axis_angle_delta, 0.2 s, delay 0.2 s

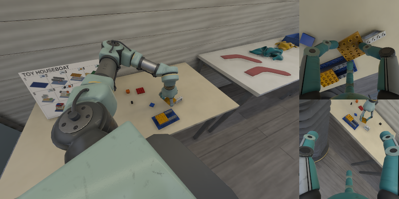R 385 -188 275, -4 82 -56, 100 3 -2, 142, tips 0 -82 147, 71 41 147, -71 41 147. L 470 303 70, 24 4 -97, 97 -6 24, 57, tips 0 34 146, 34 -17 147, -34 -17 147. Base. Camera 77 58 578, 44 49 -75, 75 -67 0

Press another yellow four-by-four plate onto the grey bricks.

right position: 0.0 0.0 0.0
left position: -6.9 -6.6 -0.8; rotation: -0.14 0.72 -0.68 15.0; gripper: 4.2; thumb: 0.0 -0.8 -0.2; index: -1.8 0.7 -0.5; middle: 1.8 0.8 -0.5
base: 0.0 0.0 0.0
